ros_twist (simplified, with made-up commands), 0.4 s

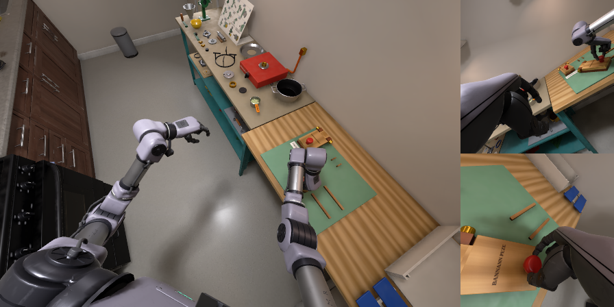R 558 -241 949, 9 24 -97, -50 -83 -26, 20, tips 14 24 124, 23 73 126, 5 45 63, -12 43 56, -28 40 51. L 500 275 1147, 28 -20 -94, -77 53 -34, 24, tips 15 -20 125, 23 -73 125, 5 -44 74, -11 -40 66, -27 -38 59. Base. Camera 217 23 1720, 40 17 -90, 38 -92 0

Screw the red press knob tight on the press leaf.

right_twist: {linear: {x: 0.006, y: -0.006, z: 0.000}, angular: {x: 0.01, y: 0.01, z: 2.07}}
right_gripper: {position: 0.026}
right_thumb: {thumb_x: 0.000, thumb_y: -0.011, thumb_z: 0.000}
right_index: {index_x: 0.000, index_y: 0.010, index_z: 0.000}
right_middle: {middle_x: 0.000, middle_y: 0.000, middle_z: 0.000}
right_ring: {ring_x: 0.000, ring_y: 0.000, ring_z: 0.000}
right_little: {little_x: 0.000, little_y: 0.000, little_z: 0.000}
left_twist: {linear: {x: 0.000, y: 0.000, z: 0.000}, angular: {x: 0.00, y: 0.00, z: 0.00}}
left_gripper: {position: 0.024}
left_thumb: {thumb_x: 0.000, thumb_y: 0.000, thumb_z: 0.000}
left_index: {index_x: 0.000, index_y: 0.000, index_z: 0.000}
left_middle: {middle_x: 0.000, middle_y: 0.000, middle_z: 0.000}
left_ring: {ring_x: 0.000, ring_y: 0.000, ring_z: 0.000}
left_little: {little_x: 0.000, little_y: 0.000, little_z: 0.000}
cmd_vel: {linear: {x: 0.000, y: 0.000}, angular: {z: 0.000}}
